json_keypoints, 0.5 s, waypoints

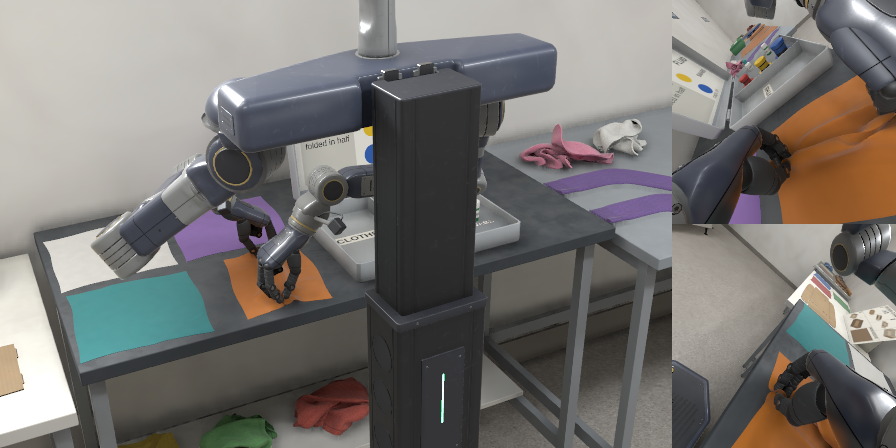R 262 100 17, 0 1 -100, 1 100 1, 0, tips 16 41 123, 23 56 125, 6 54 124, -10 43 57, -22 42 51. L 444 85 16, 0 1 -100, 1 100 1, 0, tips 17 -53 119, 24 -67 125, 6 -66 124, -10 -43 56, -22 -41 51. Base. Camera -1145 629 924, 81 -38 -45, -44 -90 -3
{"right": {"points": [261.5, 99.6, 137.4, 261.7, 90.3, 17.3, 261.8, 110.3, 17.4], "thumb": [15.9, 40.7, 122.7], "index": [23.4, 55.5, 124.7], "middle": [5.7, 54.2, 124.2], "ring": [-10.0, 42.7, 56.6], "little": [-22.1, 42.0, 51.2]}, "left": {"points": [444.6, 84.3, 136.0, 444.5, 95.3, 16.1, 444.3, 75.3, 15.9], "thumb": [17.2, -53.2, 119.2], "index": [23.6, -66.9, 125.0], "middle": [5.9, -65.6, 123.7], "ring": [-10.3, -43.2, 56.1], "little": [-21.9, -41.4, 51.0]}, "base": [0.0, 0.0, 0.000]}

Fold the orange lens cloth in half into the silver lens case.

{"right": {"points": [261.1, 94.3, 167.0, 261.1, 83.8, 47.1, 261.3, 103.8, 47.0], "thumb": [16.9, 55.1, 116.7], "index": [22.0, 47.7, 122.1], "middle": [5.6, 46.1, 121.2], "ring": [-10.0, 43.7, 55.4], "little": [-21.2, 41.2, 51.2]}, "left": {"points": [444.5, 81.3, 165.1, 444.5, 92.8, 45.3, 444.3, 72.8, 45.0], "thumb": [17.2, -58.4, 117.2], "index": [22.6, -58.6, 123.0], "middle": [5.9, -60.5, 121.8], "ring": [-10.4, -43.4, 55.9], "little": [-21.4, -41.3, 51.2]}, "base": [0.0, -0.1, -0.001]}
